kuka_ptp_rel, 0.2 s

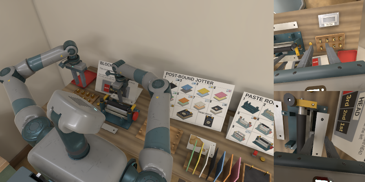R joints 96 -14 -102 59 -78 82 -18, 613 204 92, -1 -1 -100, 100 0 -1, 40. L joints 97 71 -81 110 -83 103 -138, 514 449 208, 0 0 -100, -2 100 0, 46. Torso joints 669. Base. Camera -123 -306 992, 64 35 -68, 46 -89 -2

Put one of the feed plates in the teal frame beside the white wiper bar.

R: PTP_REL {A1 -0.38, A2 -0.04, A3 -0.23, A4 0.08, A5 -0.26, A6 -0.33, A7 0.14}
R: GRIP(31.4)
